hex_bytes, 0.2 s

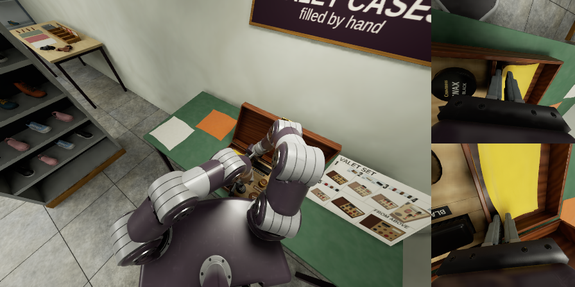R 205 831 472, -27 94 21, -75 -35 57, 12. L 78 831 304, -27 94 22, -75 -35 56, 12. Base. Head -8 55. Camera 1672, 0 82 57, 100 0 0

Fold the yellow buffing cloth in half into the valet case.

800800800800800800D0E800800800800800800D0F800800800800800
